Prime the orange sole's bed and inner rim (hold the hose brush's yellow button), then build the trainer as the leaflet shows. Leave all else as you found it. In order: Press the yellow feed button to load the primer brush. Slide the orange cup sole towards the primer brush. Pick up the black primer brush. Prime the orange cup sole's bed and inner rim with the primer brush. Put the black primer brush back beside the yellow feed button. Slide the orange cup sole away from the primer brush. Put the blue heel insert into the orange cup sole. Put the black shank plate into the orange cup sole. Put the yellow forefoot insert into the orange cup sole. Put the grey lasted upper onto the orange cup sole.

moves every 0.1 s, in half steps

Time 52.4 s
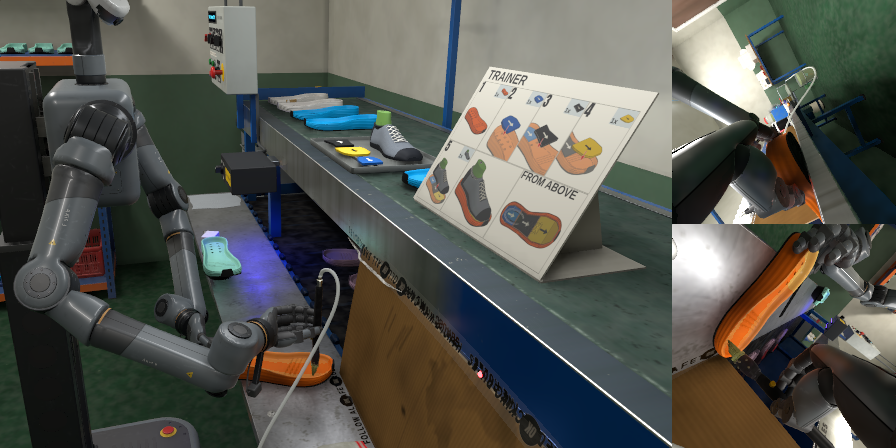C519 R491650521591509540459517590011t518533623i525562624m506559624r487555620e375614488 L447678540598517486512510599083t521484624i529397624m506373620r480377614e386621642

R523500513502500494500
R519500513
R502500502
R485498489496500502500
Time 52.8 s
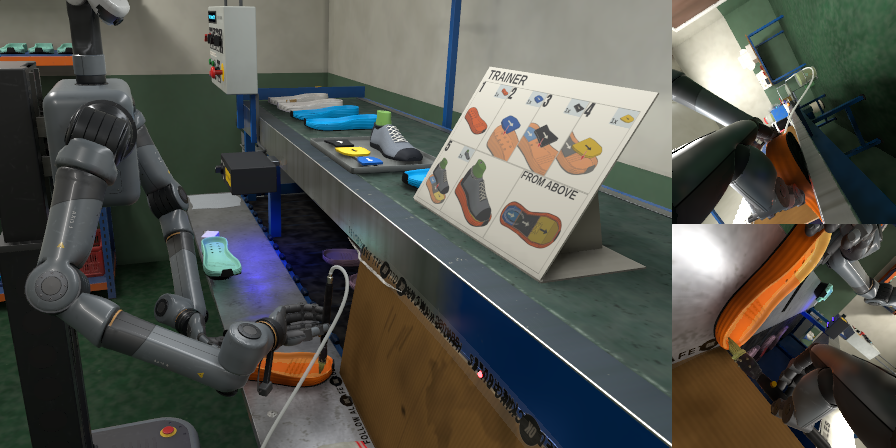C519 R494650523592507540460516590011t517533623i525562624m506559624r487555620e378615489 L447678540598517486512511599083t521484624i529397624m506373620r480377614e386621642

R473500485496500506500
R469500488496500506500
R480500493
R492500496
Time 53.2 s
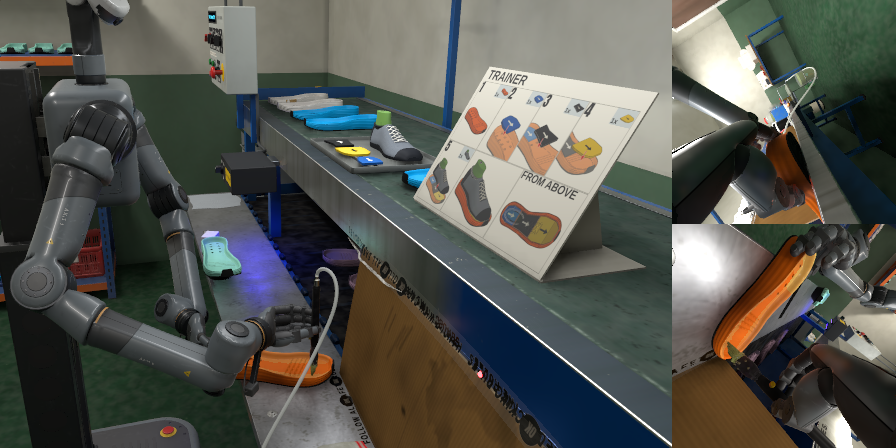C519 R489650521591511539459517590011t517532623i525562624m506559624r487555620e373613488 L447678540598517486512510599083t521484624i529397624m506373620r480377614e386621642

hold
hold
hold
hold
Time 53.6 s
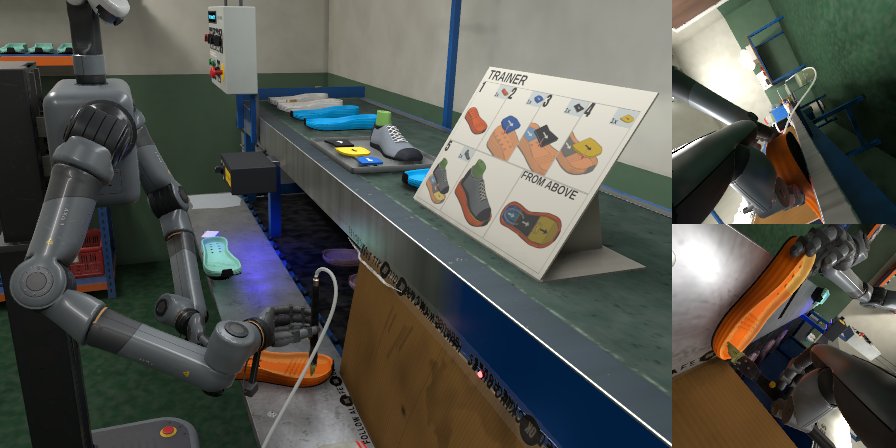C519 R489650521591511539459517590011t517532623i525562624m506559624r487555620e373613488 L447678540597517486512510599083t521484624i529396624m506373620r480377614e386621642

hold
R514500503500500498500
R528500509500500496500
R533500514502500494500
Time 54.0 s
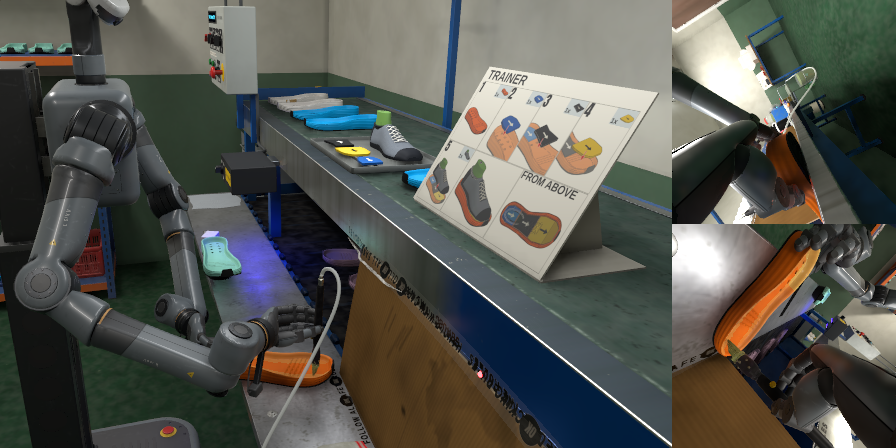C519 R491650522591509540460517590011t517532623i525562624m506559624r487555621e375614488 L447678540598517486512510599083t521484624i529396624m506373620r480377614e386621642

R523500515502500494500
R504500504500500498500
R487500491496500502500
R477500485496500504500
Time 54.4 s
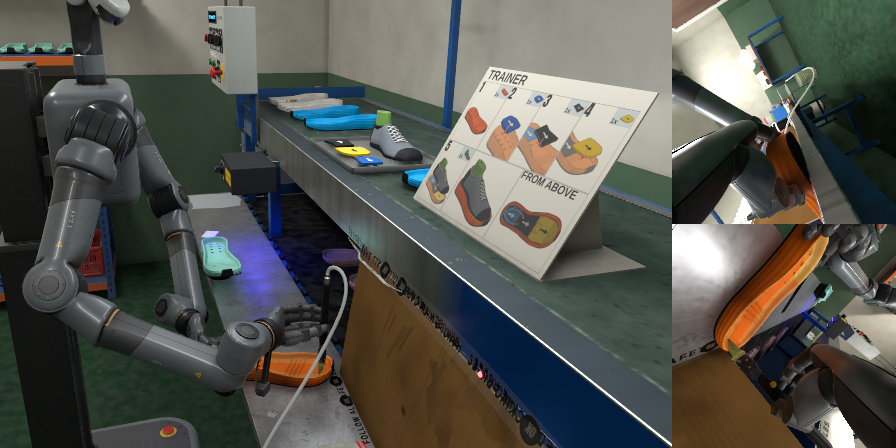C519 R493650523592508540460517590011t517532623i525562624m506559624r487555620e377614489 L447678540598517486512510599083t521484624i529396624m506373620r480377614e386621642

R471500487496500506500
R466500492
R460500494498500504500
R456500498500500504500
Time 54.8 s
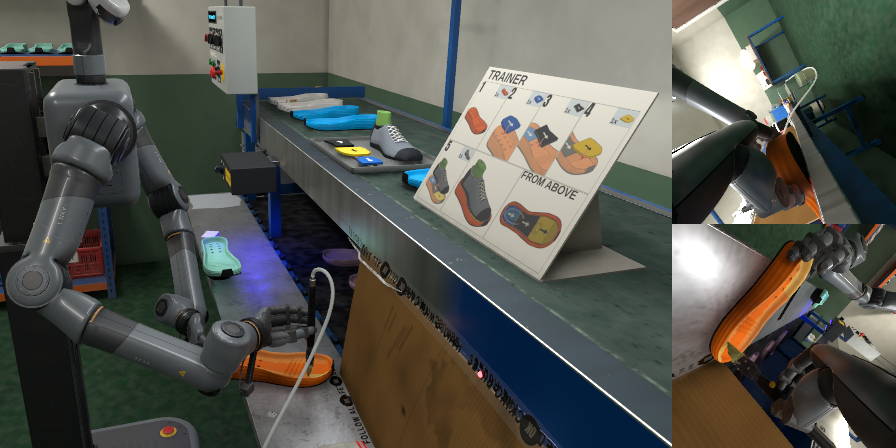C519 R486650521591511539459516590011t517532623i525562624m506559624r487555620e370612487 L447678540597517486512510599083t521484624i529396624m506373620r480377614e386621642

R454500500500500504500
R454500504
R456498506498500502500
R454498510
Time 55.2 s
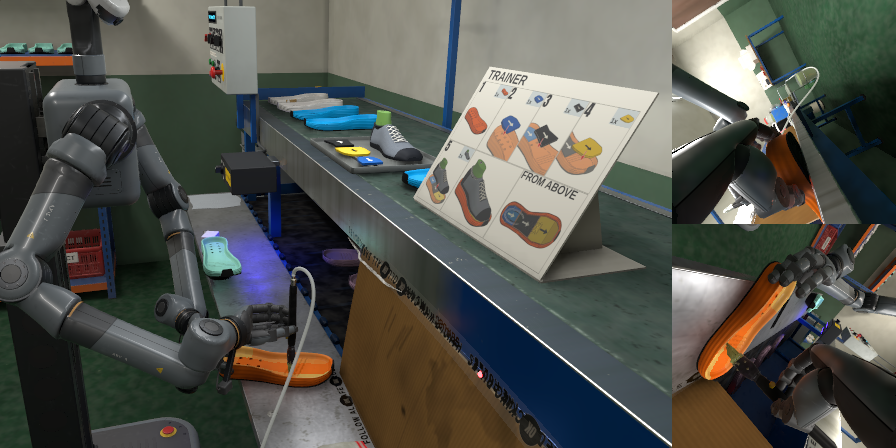C519 R476650522591513539459515590011t517532623i525562624m506559624r487555620e361609488 L447678540598517486512510599083t521484624i529396624m506373620r480377614e386621642

R455496512
R454496510
R452496508
R452496508
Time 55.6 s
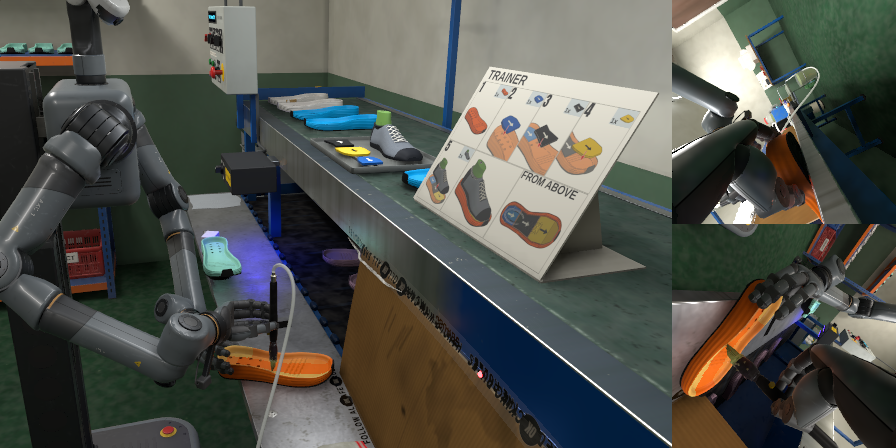C519 R466649524591513539459515590011t517532623i525562624m506559624r487555620e352605490 L447678540598517486512510599083t521484624i529396624m506373620r480377614e386621642

R452494508498498498500
R452496506e463484520
R452498504
R452498504
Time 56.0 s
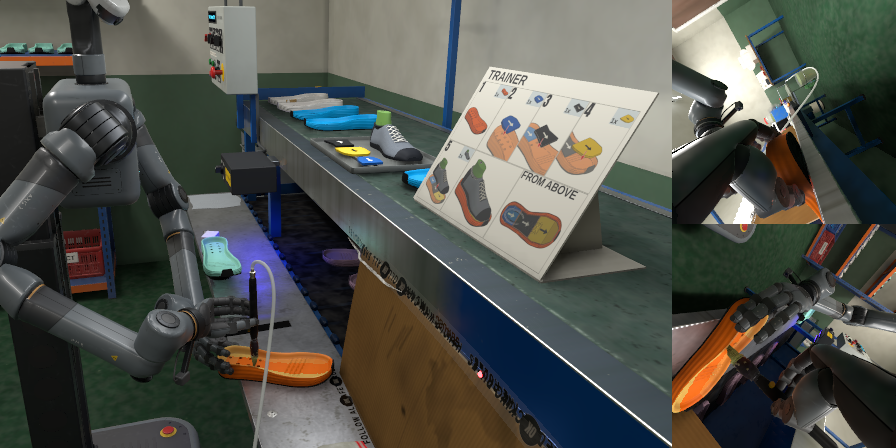C519 R456648525591512539459516590011t517532623i525562624m506559624r487555620e343602494 L447678540598517486512510599083t521484624i529396624m506373620r480377614e386621642

R452500504
R454500504
R456500504500500504500
R464500506502500508500
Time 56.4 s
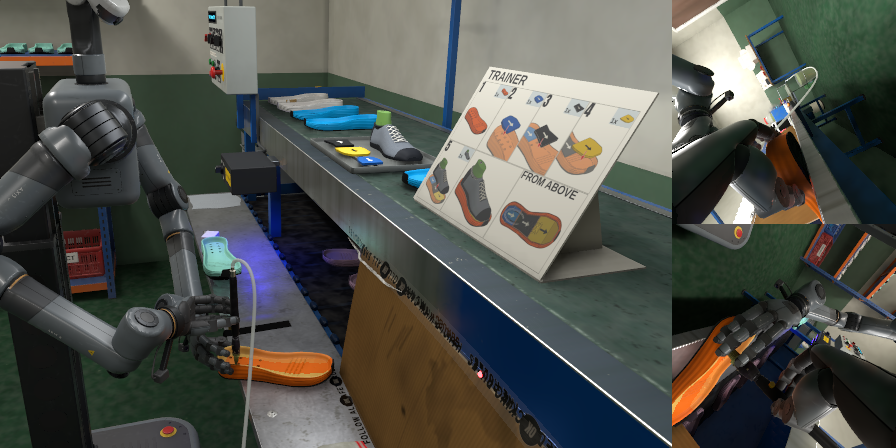C519 R446648526591513539459515590011t517532623i525562624m506559624r487555620e336597498 L447678540598517486512510599083t521484624i529396624m506373620r480377614e386621642

R472498509502500508500
R479500513506500508500
R483502517508500508500
R489502523508500506500
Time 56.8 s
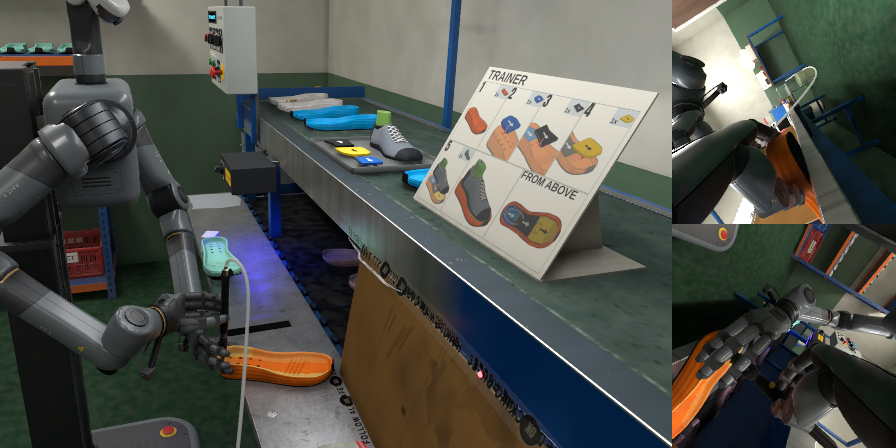C519 R441648529590516539459508591011t517532623i525562624m506559624r487556621e333594499 L447678540598517486512510599083t521484624i529396624m506373620r480377614e386621642

R493500528508500504500
R500500530508500502500
R504502530508500500500i498478490r500493497
R509502528508500498500
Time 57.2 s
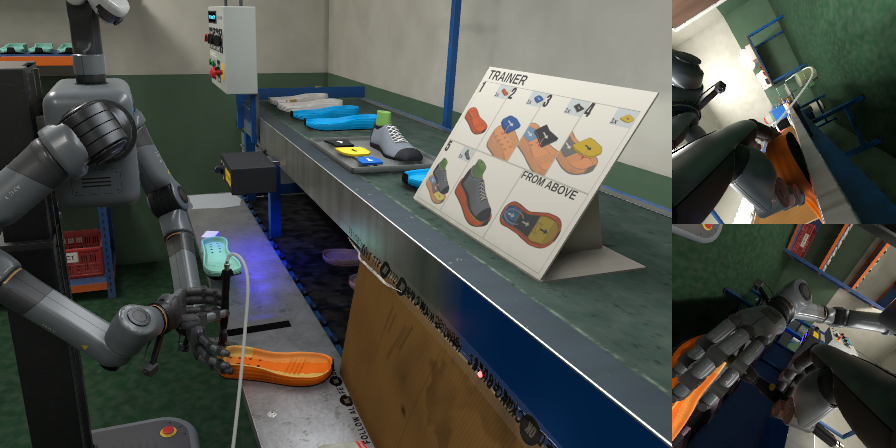C519 R441648535590514540459502591011t515532623i525560624m506559624r486558621e333596502 L447678540598517486512510599083t521484624i529396624m506373620r480377614e386621642

R513502525508500496500
R521502521508500492500
R527502515505500490500
R528502509504500492500
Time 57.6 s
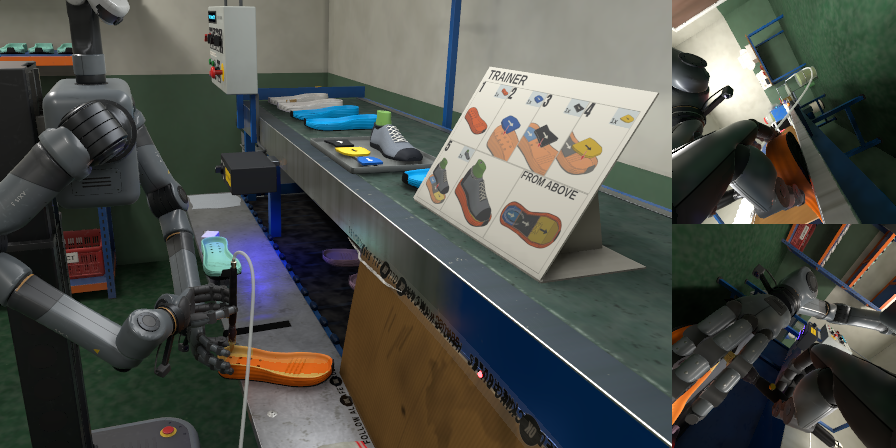C519 R445648540591507541459500591011t515532623i525560624m506559624r486558621e336600504 L447678540598517486512510599083t521484624i529396624m506373620r480377614e386621642

R530500504502500494500t505537483i498479490
R538500500500500494500
R544500496
R546502492500502498500
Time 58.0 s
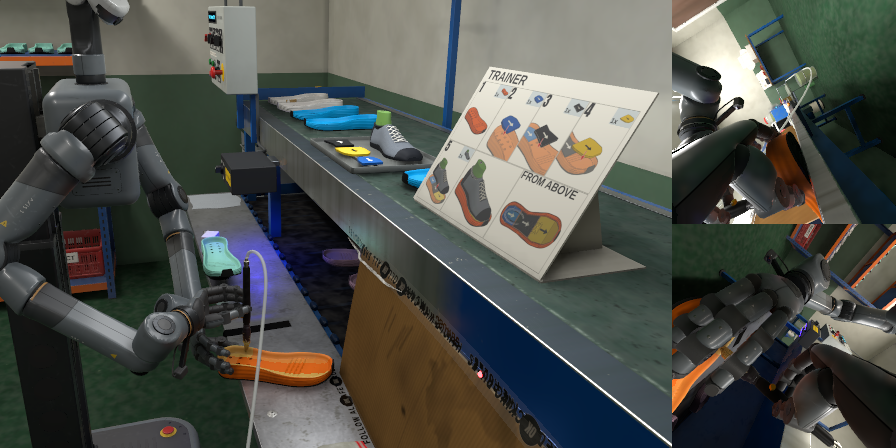C519 R452648540591504541459501591011t515532623i525560624m506559624r486558621e342605503 L447678540598517486512510599083t521484624i529396624m506373620r480377614e386621642

R546502490
R546502490500500500500
R548502492500500502500t506537482
R548504496500500504500
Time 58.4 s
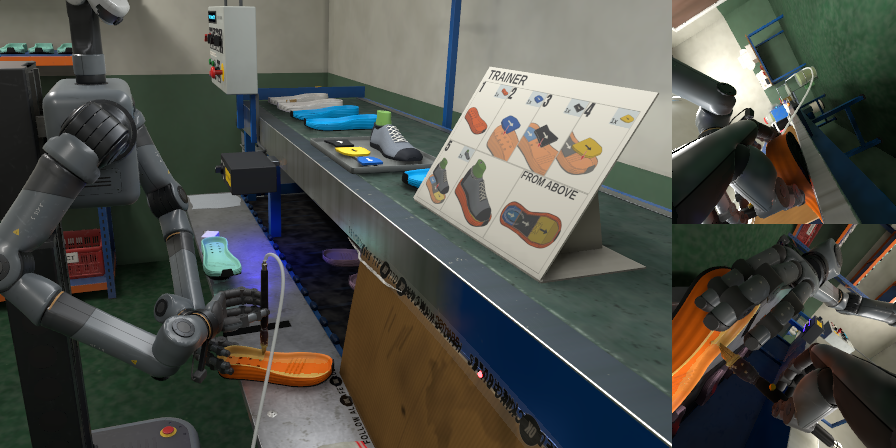C519 R462649538591504541459501591011t515532623i525560624m506559624r486558621e349610500 L447678540598517486512510599083t521484624i529396624m506373620r480377614e386621642

R546504500500500504500
R544504504500500504500
R544504506
R546504508
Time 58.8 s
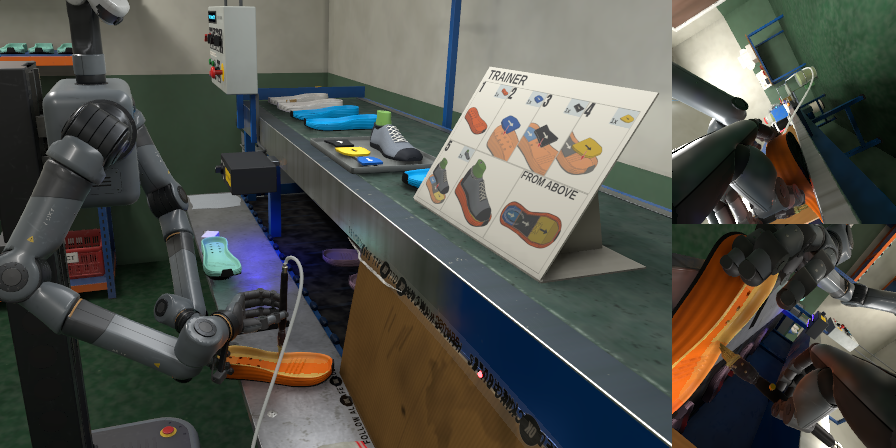C519 R472650538591506541459499591011t516532623i525560624m506559624r487557621e358613497 L447678540598517486512510599083t521484624i529396624m506373620r480377614e386621642

R547504510
R547502510
R546502508500500498500t507537482i498480491
R546500504500500496500e541518510
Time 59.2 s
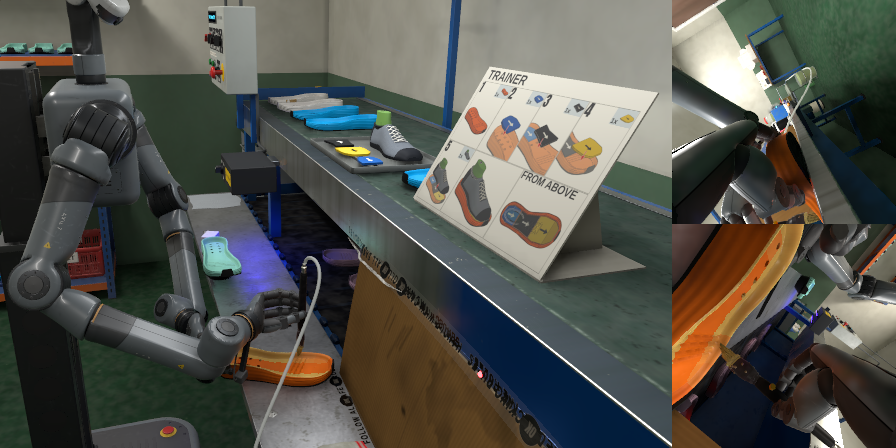C519 R482651540591506541459500591011t516532623i525560624m506559624r487557621e367617497 L447678540598517486512510599083t521484624i529396624m506373620r480377614e386621642

R546500500e541516510
R546498498500502496500e540512504
R542498492
R525494479500500496500
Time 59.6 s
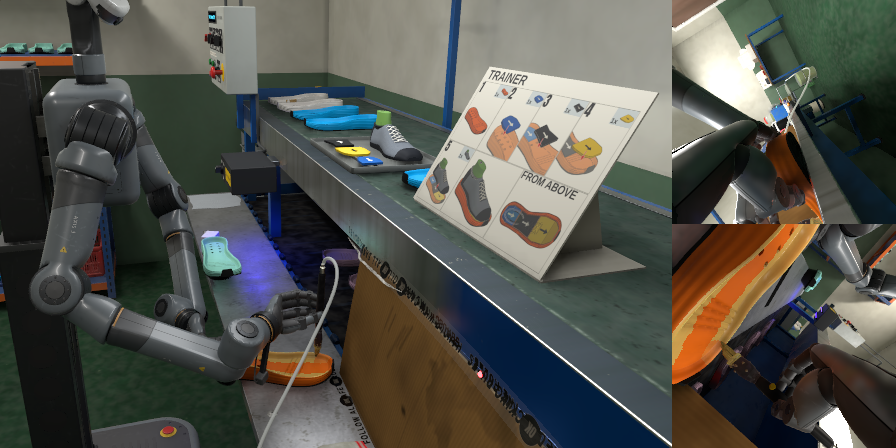C519 R492650539591503540460501591011t517532623i525560624m506559624r487557621e376620498 L447678540598517487512510599083t521484624i529396624m506373620r480377614e386621642

R508488468
R501474476
R493464488
R473466479498500508500
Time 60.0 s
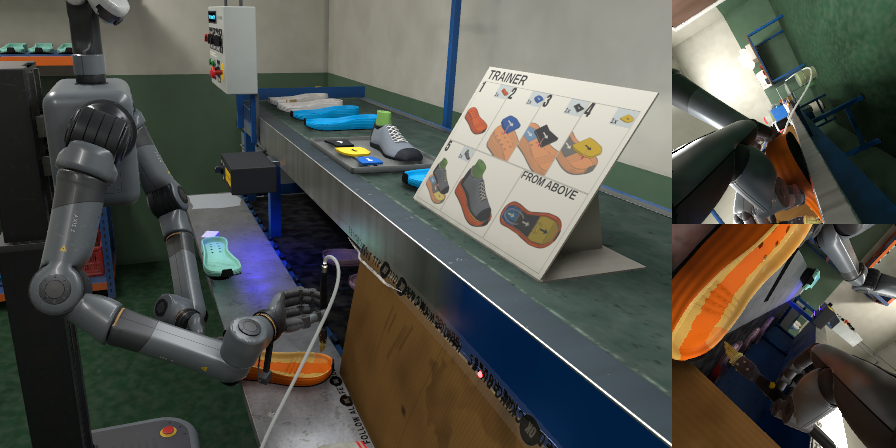C519 R493645534591502541459502591011t518532623i525561624m506559624r487555620e376618495 L447678540598517487512510599083t521484624i529396624m506373620r480377614e386621642

R452476466497500518500
R450486467497500518500 L500502500
R463494474499498512500
R483498487498498506500
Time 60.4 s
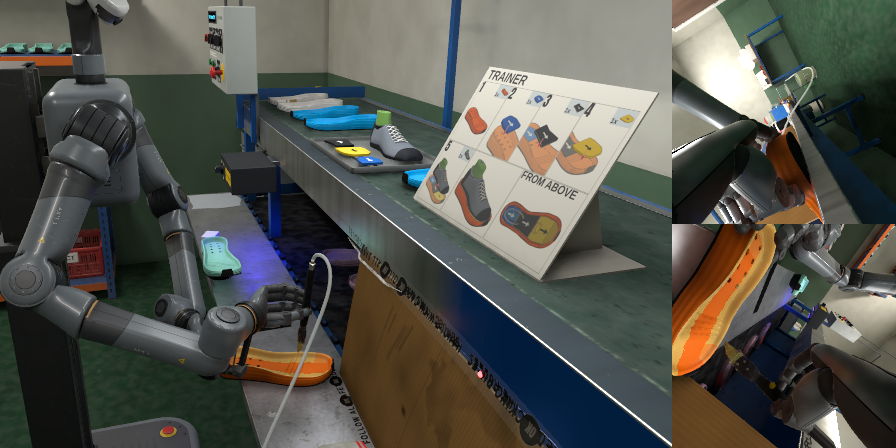C519 R483642528590514541459498591011t518532623i525561624m506559624r487555620e367612489 L447678540598517487512510599083t521484624i529396624m506373620r480377614e386621641

L502502502
hold
hold
hold
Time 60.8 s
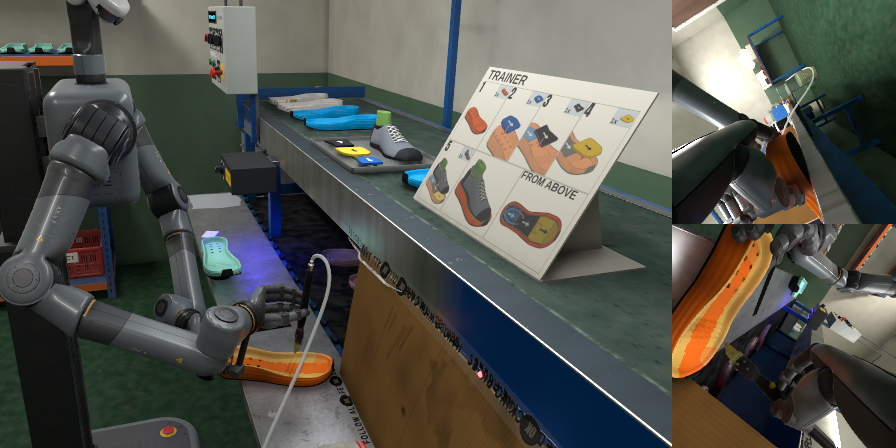C519 R483642527590515541459499591011t518532623i525561624m506559624r487555620e367611488 L447678540598517486512510599083t521484624i529396624m506373620r480377614e386621642

hold
hold
R500498508500512506500 L500502508500494500500
R501496514503524510500 L501502514500490500500
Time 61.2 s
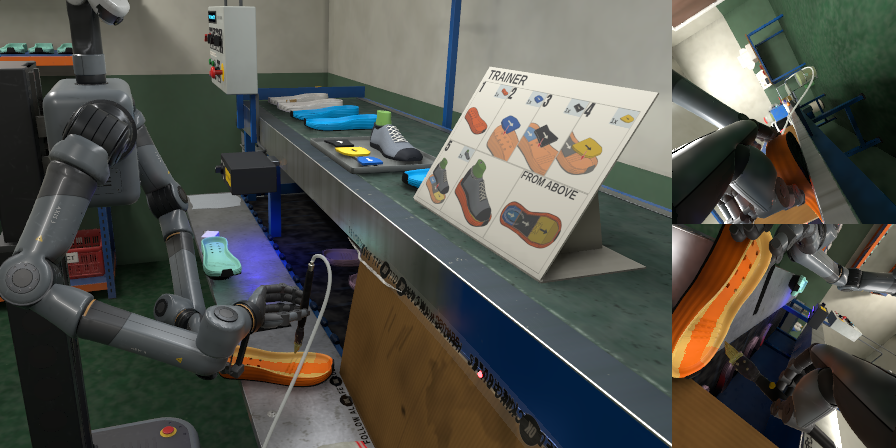C519 R483642528591516538462498592011t518532623i525561624m506559624r487555620e366611489 L447678540598517488511511599083t521484624i529396624m506373620r480377614e385621642

R501496518503530512500 L501500520502488500500
R503496520501534514500 L501500522502488500500
R503496520501536516500 L503502522500486500500
R503496520501536516500 L503502522500486500500
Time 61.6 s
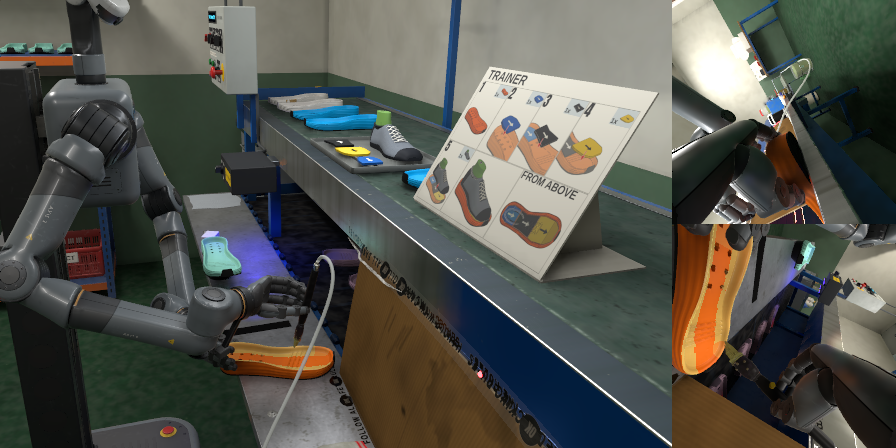C519 R484642531595526515486494599011t518532623i525561624m506559624r487555620e358611493 L447678545598518496502510599083t521484624i529396624m506373620r480377614e381623642

R503496520503534514500 L501502520500486500500
R505494522503534514500 L501502520500486500500
R505496522501534516500 L501500520502488500500
R505496522501534516500 L501500520502488500500
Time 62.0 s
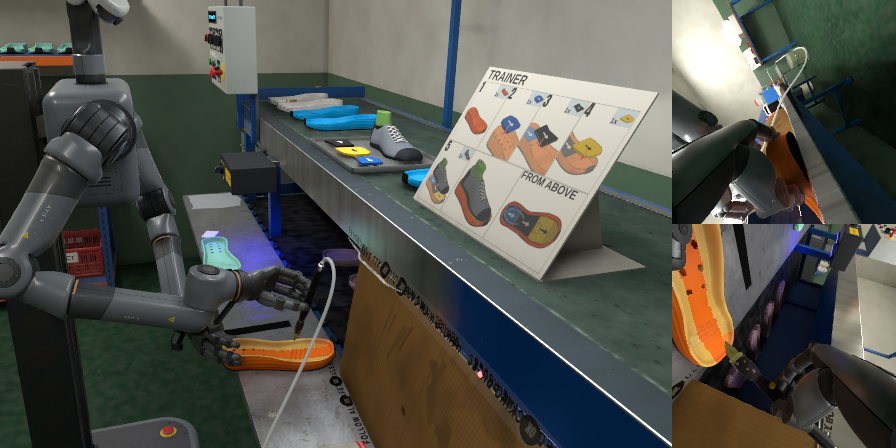C519 R484641535592537491513492599011t518532623i525561624m506559624r487555620e356608491 L447678549598518505493510599083t521484624i529396624m506373620r480377614e377624643

R505494520503532512500t504537482i498478490e571442394 L501502518500488500500
R505494518505528510500e591438401 L503502516500488498500
R503500516503530512500 L503500516500490500500
R503502516501534512500 L501500518500488500500
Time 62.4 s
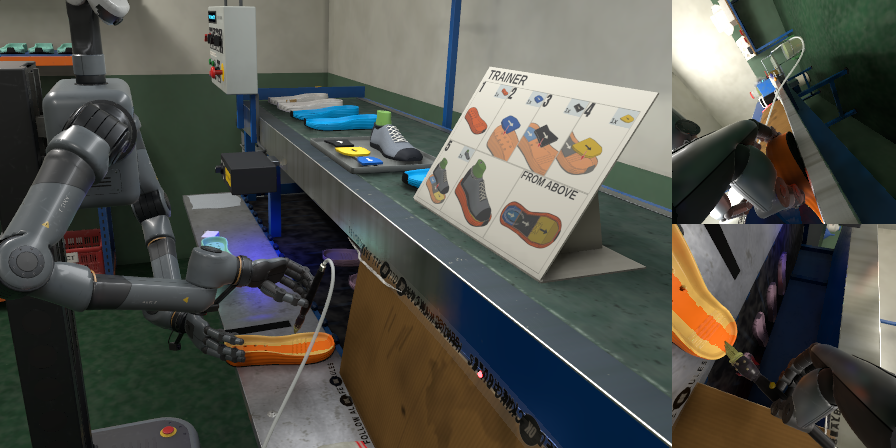C519 R485641538584546472536492593011t517532623i525561624m506559624r487556620e373597472 L448678553598518513485510598083t521484624i529396624m506373620r480377614e373625642

R501504516501536514500 L501500520500488500500
R501504518501536516500 L501500520500488500500
R499504518501536516500 L501500518502488500500
R499506516501536516500 L501500516500488500500
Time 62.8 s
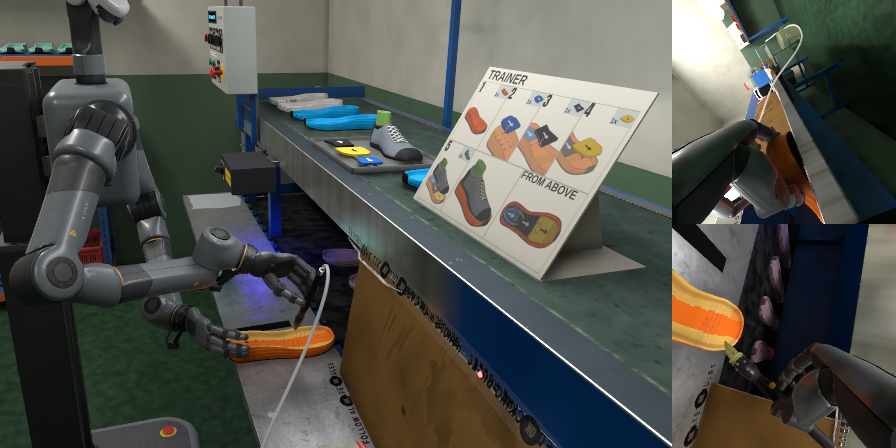C519 R484643541568555452560497580011t517532623i525561624m506559624r487556620e382604476 L448678557596518522476510597083t521484624i529396624m506373620r480377614e370626642

R499506518503536516500 L501500512500490500500
R499508520503536516500 L500500508
R501508518501536514500
R501508518501536516500
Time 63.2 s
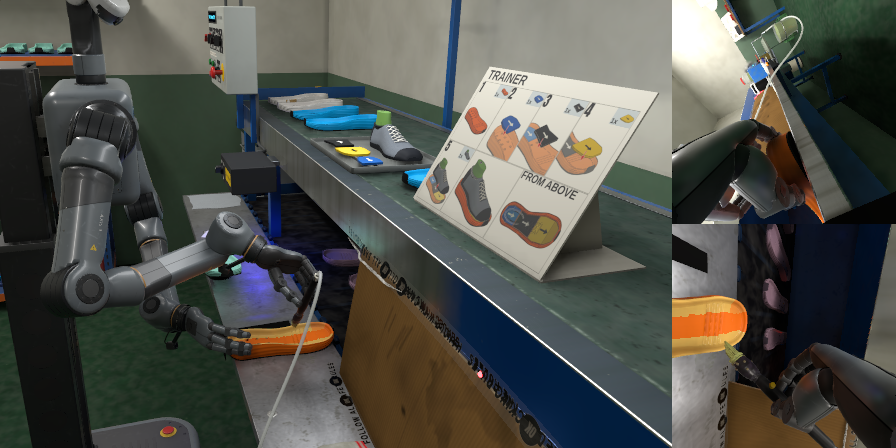C519 R483645544546563437578504562011t517532623i525561624m506559624r487556620e387616490 L448678559595518526472510595083t521484624i529396624m506373620r480377614e369627642

R499506516503534514500
R499506514503530512500
R499506510501522510500
hold
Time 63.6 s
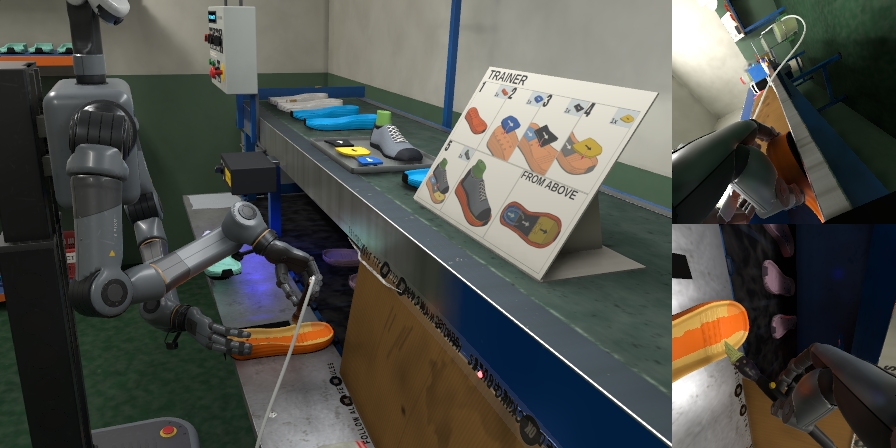C519 R482647547525567430589512544011t517532623i525561624m506559624r487556620e391623503 L448678559595518526472510595083t521484624i529396624m506373620r480377614e369627642

hold
hold
hold
hold
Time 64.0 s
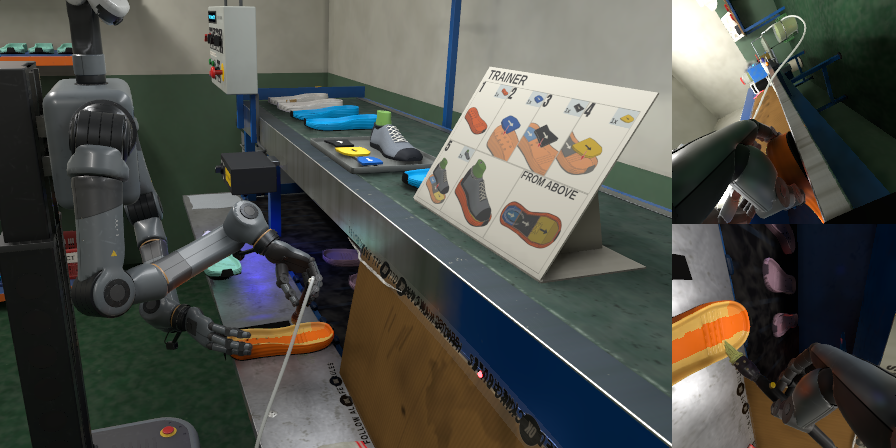C519 R482647547524567430589512543011t517532623i525561624m506559624r487556621e392623504 L448678559595518526472510595083t521484624i529396624m506373620r480377614e369627641

hold
hold
R511508509
R521516517498496500500
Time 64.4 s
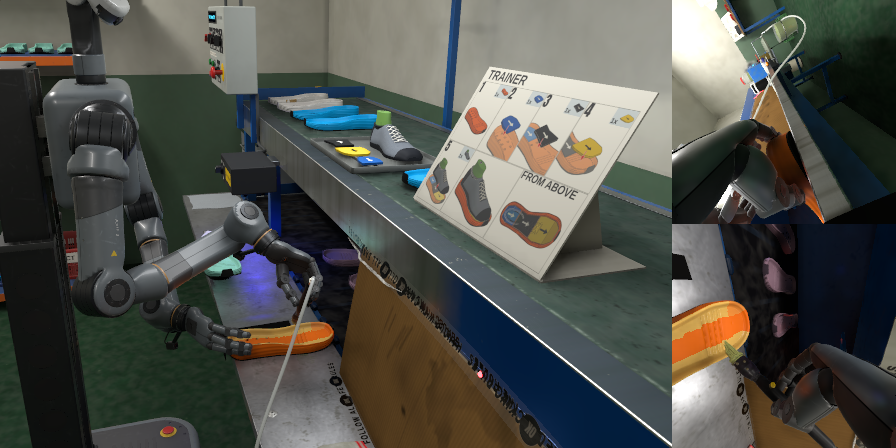C519 R483647548525567430589512543011t517532623i525561624m506559624r487556621e392624504 L448678559595518526472510595083t521484624i529396624m506373620r480377614e369627641

R529524525498494500500
R534528528498494500500
R533528526500494498500
R531526516500496498500
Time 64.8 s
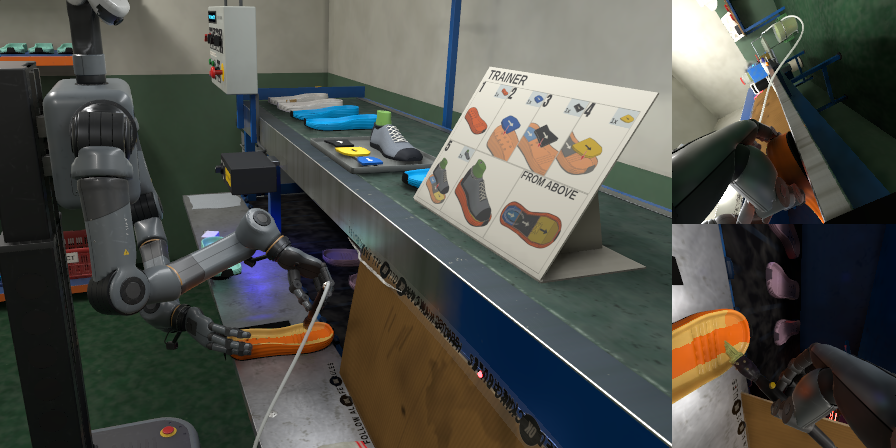C519 R490653553528566430588512546011t517532623i525561624m506559624r487556621e398624508 L448678559595518526472510595083t521484624i529396624m506373620r480377614e369627641

R522522503500496500500e518496499
R514520491
R509516486
R505514484
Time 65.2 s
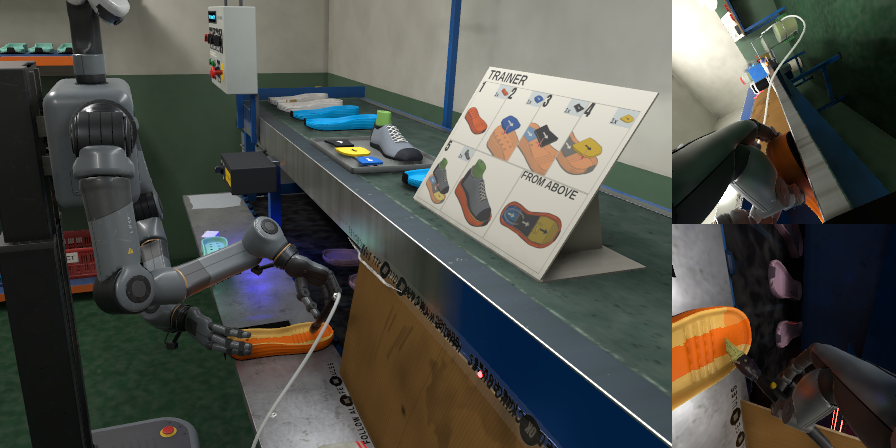C519 R494657552529566431587512548011t517532623i525561624m506559624r487555620e400624507 L448678559595518526472510595083t521484624i529396624m506373620r480377614e369626641

R503508490
hold
hold
hold
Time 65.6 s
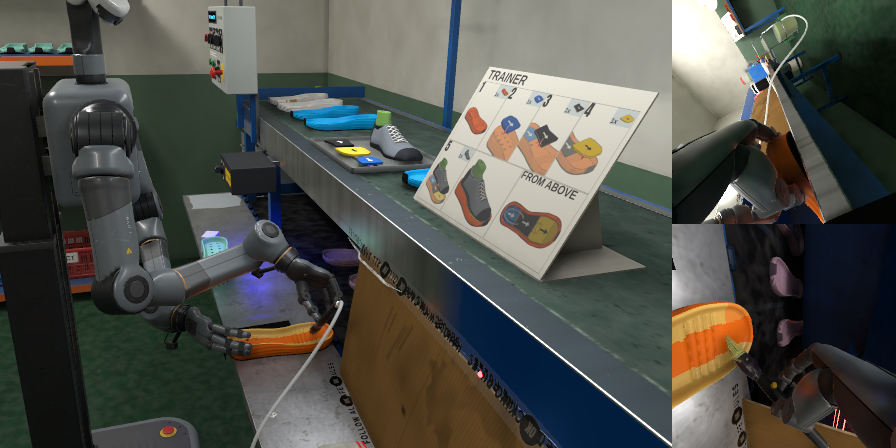C519 R494658551529566431587512548011t517532623i525561624m506559624r487554620e400623507 L448678559595518526472510595083t521484624i529396624m506373620r480377614e369627641

hold
R510498505
R521496511
R529496511
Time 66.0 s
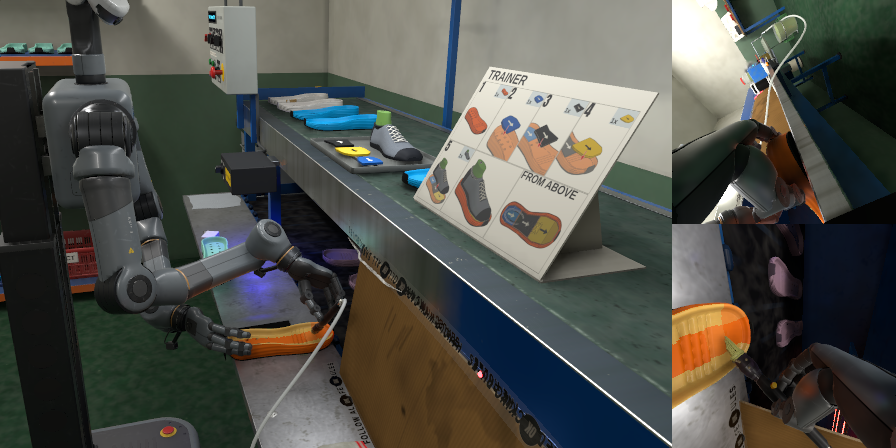C519 R496658552529566431587512548011t517532623i525561624m506559624r487554620e402624508 L448678559595518526472510595083t521484624i529396624m506373620r480377614e369627641

R526500505
R506500496
R479500485
R465500482
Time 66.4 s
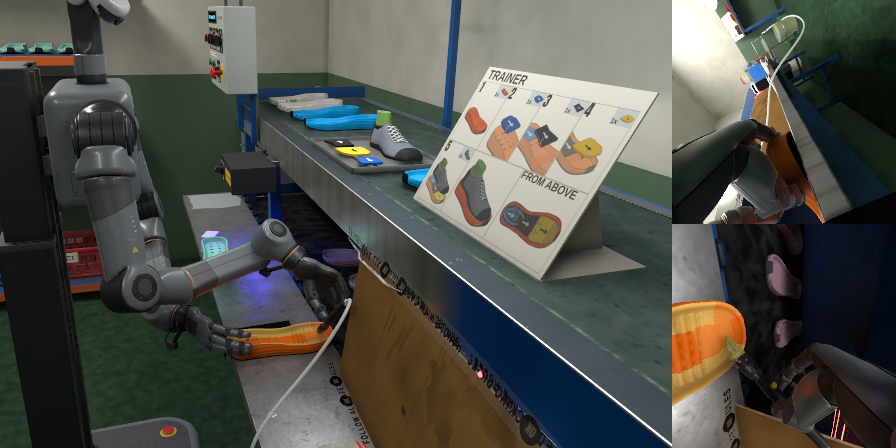C519 R498658551529566431587512548011t517532623i525561624m506559624r487554620e402623508 L448678559595518526472510595083t521484624i529396624m506373620r480377614e369627641

R461502484
R461502486
R463502486498500500500
R463502486
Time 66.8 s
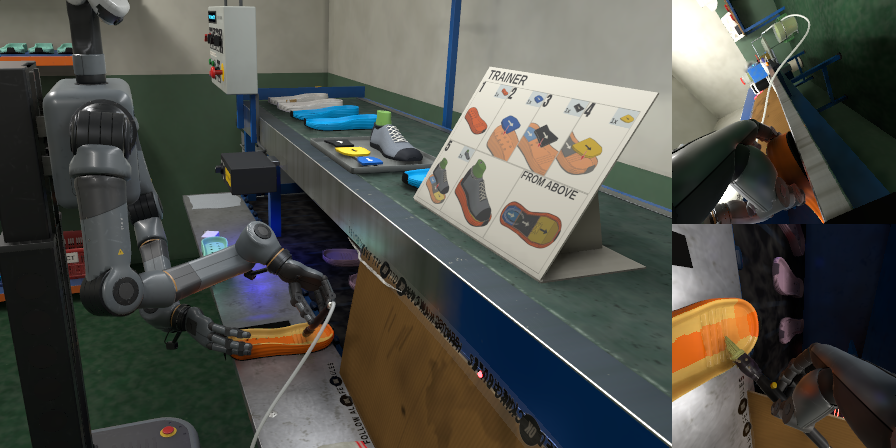C519 R489658548529566431587512548011t517532623i525561624m506559624r487554620e395623503 L448678559595518526472510595083t521484624i529396624m506373620r480377614e369627641

R463500486
R463500486
R463498486e475490477
R463498484
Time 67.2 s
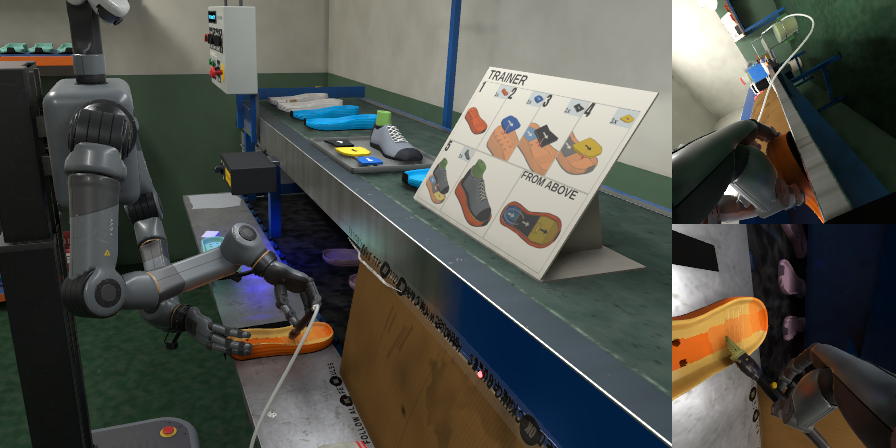C519 R481658545529566431587512548011t517532623i525561624m506559624r487554620e388621499 L448678559595518526472510595083t521484624i529396624m506373620r480377614e369627641

R465498484t504537483m500489494r500498499
R465498484
R463496486
R461496486
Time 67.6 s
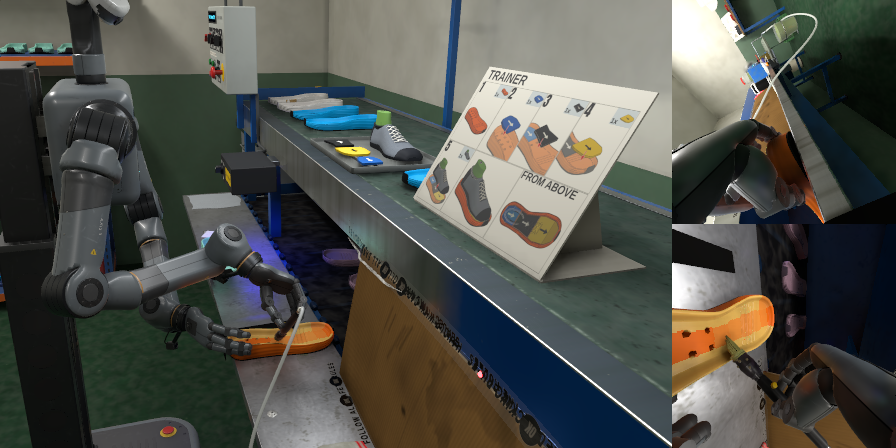C519 R474657541529566431587512548011t517532623i525561624m506559624r487554620e382619495 L448678559595518526472510595083t521484624i529396624m506373620r480377614e369626641

R463498486
R463498488
R463498488
R463498488
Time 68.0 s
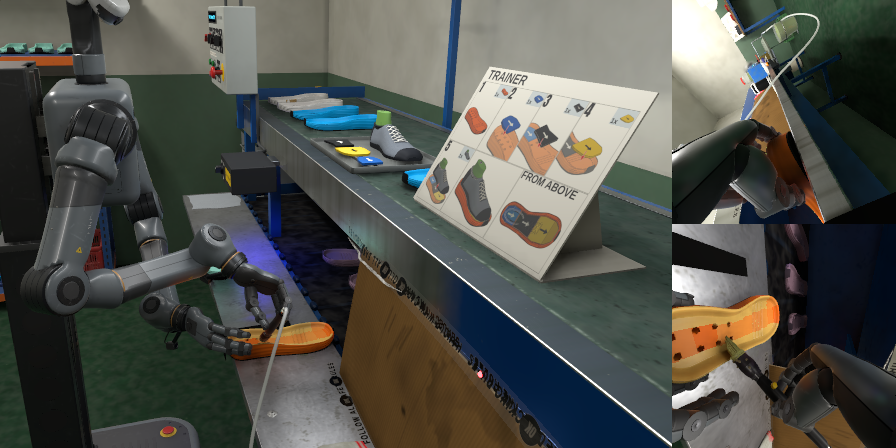C519 R465657538529566431587512548011t516532623i525561624m506559624r487554620e375615491 L448678559595518526472510595083t521484624i529396624m506373620r480377614e369626641

R461500488
R461500488
R461500490e479480479
R461500490e479480481
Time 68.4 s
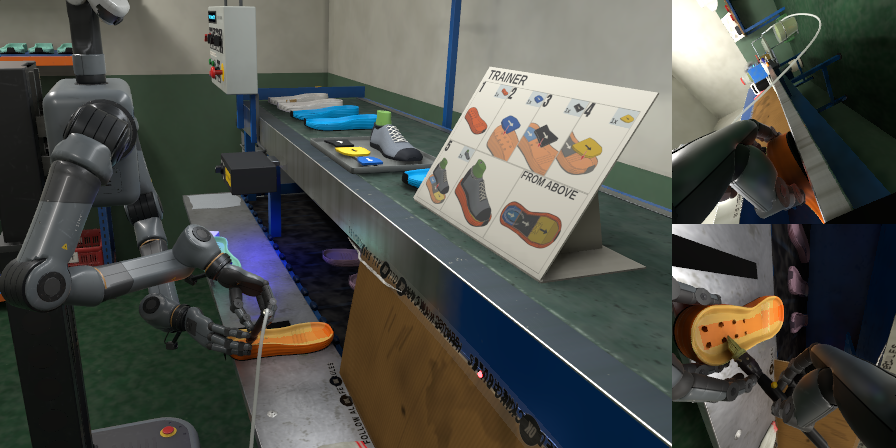C519 R457657536529566431587512548011t517533623i525562624m506560624r487554619e369611487 L448678559595517526472510596083t521484624i529396624m506373620r480375613e369627642

R464502494t505535483m500487493r500499500 Lr500502502
R484504505 L506500502500498500500r501505504
R507506514t502533484i498472488 L508500502r501509506
R523506513 Lr501512507
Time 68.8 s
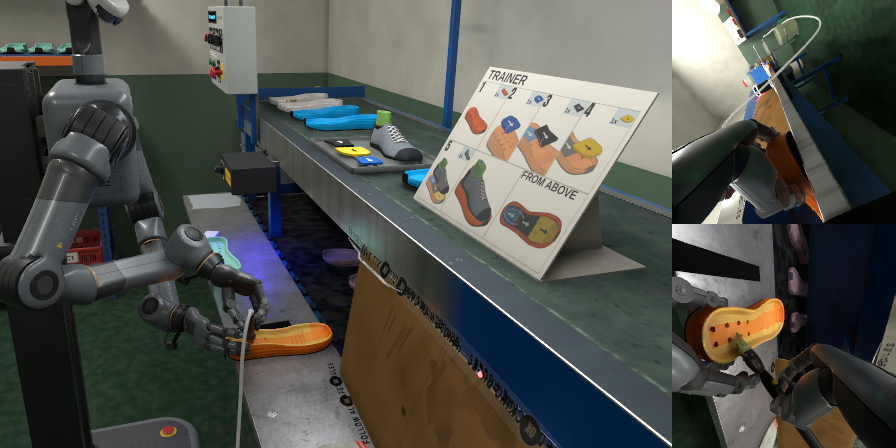C519 R455656536529566431587511547011t520535623i525565625m506560624r487553619e368611487 L447678558596516524474510596083t521484624i529396624m506373620r480377614e369627642

R529506511498498502500 Lr501510505
R533504510 Lr501506503
R533500510
R532500506i498476489r500498499 Lr499491495
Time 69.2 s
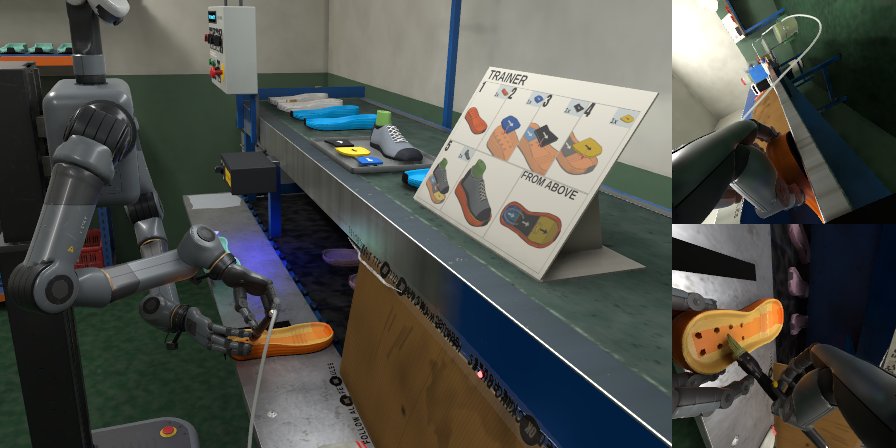C519 R461657539529566431587512548011t517533623i525562624m506560624r487555620e372614490 L448678559595517525473510596083t521484624i529396624m506373620r481385619e369627642

R530500502 Lr499491495
R510500493
R485498487
R471498485
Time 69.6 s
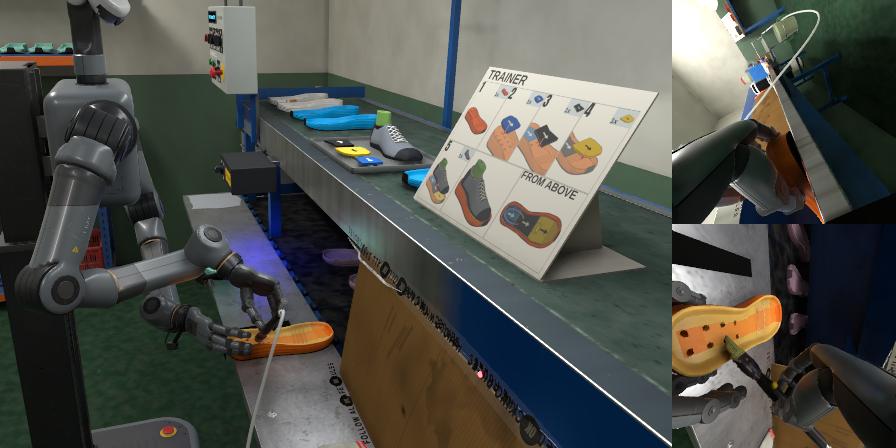C519 R463657538529566431587512548011t516533623i525562624m506560624r487555620e373614490 L448678559595517526472510596083t521484624i529396624m506373620r480376614e369627641

R467500488
R468500492
R470500492
R468502492 Lr500502501
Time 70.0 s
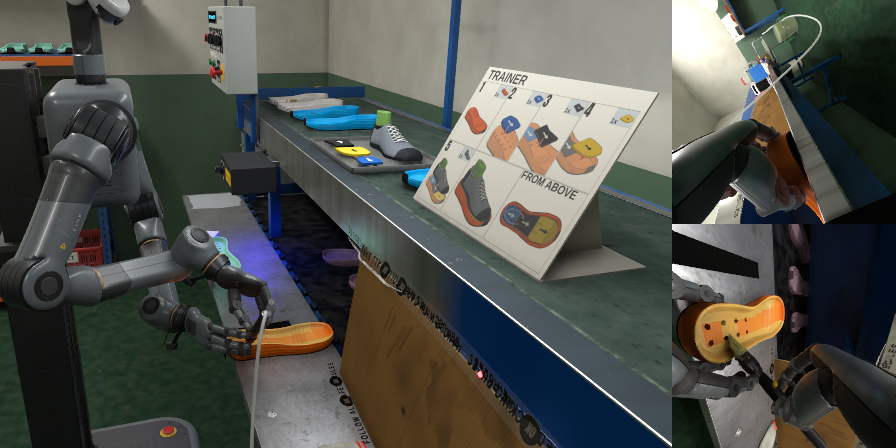C519 R457657535529566431587511548011t517533623i525563624m506560624r487554620e368611487 L448678558595517525473510596083t521484624i529396624m506373620r480374613e369627642

R468502496e485486489 Lr501506503
R488504507i498474489r500500501e502500500 Lr501509505
R513506515t501532484r500499500 Lr501512506
R527506517 Lr501513506
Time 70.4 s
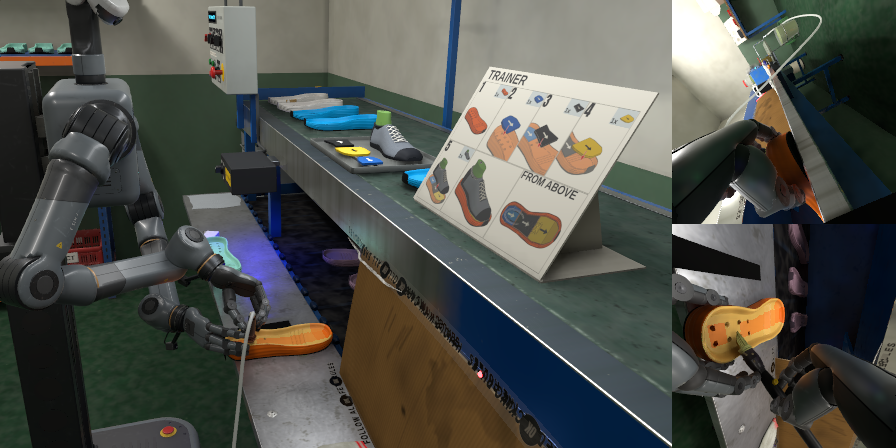C519 R456657536530566431587511548011t519534623i525564624m506560624r487553620e368611487 L447678558596516524474510596083t521484624i529396624m506373620r481379615e369626642

R535502514t501533484r500501500 Lr501509505
R537502512 Lr499492497
R539500510i498476490r500498499 Lr499487493
R539500510r500495498 Lr499491495
